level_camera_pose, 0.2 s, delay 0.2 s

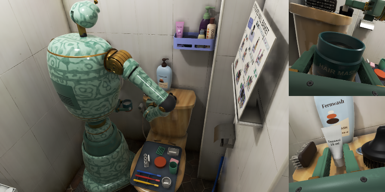R 35 872 1164, 30 0 95, 95 -1 -30, 25. L -197 990 1214, 99 0 -11, -11 1 -99, 76. Base. Camera 1228, -4 60 80, 100 7 0
R509718541530500595595499470025 L451747553599500489489501401076 B500500500

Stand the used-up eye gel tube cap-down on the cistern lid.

R509719541526500596596498474016 L451747553599500488488501401066
